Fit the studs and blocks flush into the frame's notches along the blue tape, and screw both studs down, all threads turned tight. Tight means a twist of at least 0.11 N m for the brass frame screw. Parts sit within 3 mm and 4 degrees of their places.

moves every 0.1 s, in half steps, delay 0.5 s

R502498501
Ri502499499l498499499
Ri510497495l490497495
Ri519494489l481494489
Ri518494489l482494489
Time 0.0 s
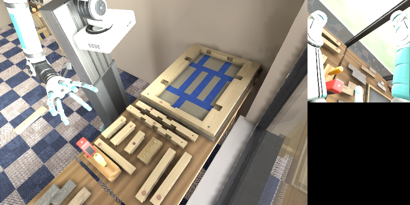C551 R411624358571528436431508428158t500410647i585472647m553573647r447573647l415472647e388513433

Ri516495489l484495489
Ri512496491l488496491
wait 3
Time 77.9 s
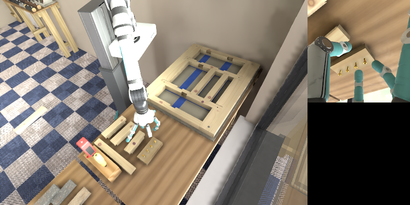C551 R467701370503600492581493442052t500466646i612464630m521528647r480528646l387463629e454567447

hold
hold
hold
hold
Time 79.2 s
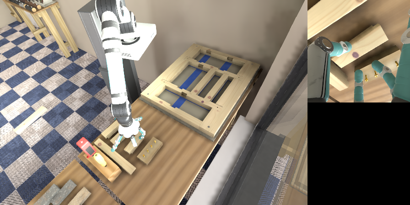C551 R450705363500600500581500442052t500466646i612464630m521528647r480528646l387463629e446575440

R501534503t500505500m497496500r503496500
R501524503m497496500
R499512502t500505500m497496500r503496500
Rt500505500m497496500r503496500
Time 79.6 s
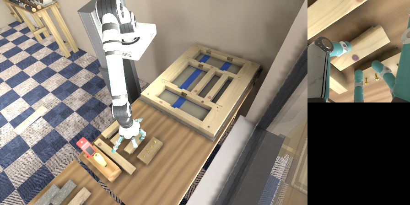C551 R450708362500600500581500442052t500466646i612464630m521528647r480528646l387463629e446577439

Rt500505500m497496500r503496500
Rt500501499m499499499r500499499
Rt500509495i501500499m495492495r504493496l502501502
Rt500518490i498501502m490486491r509487492l505502504
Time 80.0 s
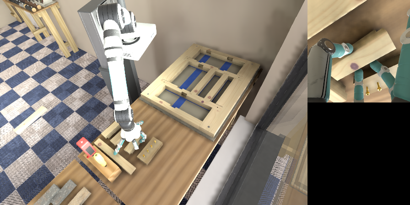C551 R450715363500600500581500442044t500470646i611464631m518525647r482525646l387463629e447581436

Rt500523487i495501504m488483489r512483490l507502506
Rt500522488i493502505m490483491r510484491l506502505
Ri493502505m492483492l506502505
Ri494502505r507484492l506502505
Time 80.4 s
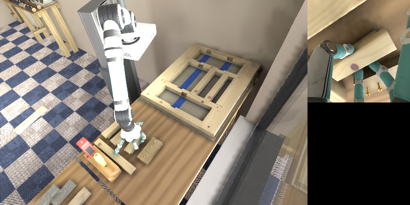C551 R450715362500600500581500442040t500472647i611464631m516523647r484523647l387463629e447581436

Ri494502504m493483492l506502505
R501488503i494502504r506484492l506502505
R501472503
R499446502i496501502m494483491
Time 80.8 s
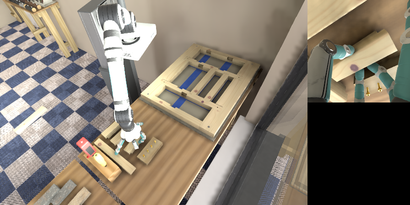C551 R450715362500600500581500442035t500473645i604466637m513521645r487521645l393465634e447581436

R504426508
R527430531
R554448556t500522488i497501501m495482491r505483492l501500501
R572466571502502501500
